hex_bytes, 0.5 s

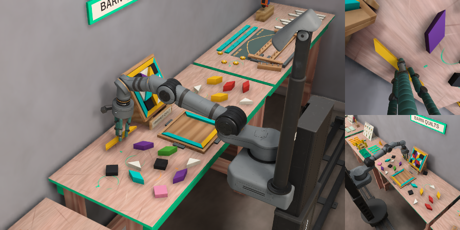R -248 1340 1838, -11 99 7, 81 13 -57, 35. Base. Camera 1377, 0 55 83, 100 0 0

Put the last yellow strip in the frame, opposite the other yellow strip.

87488561C7FA7B657FC52800800800
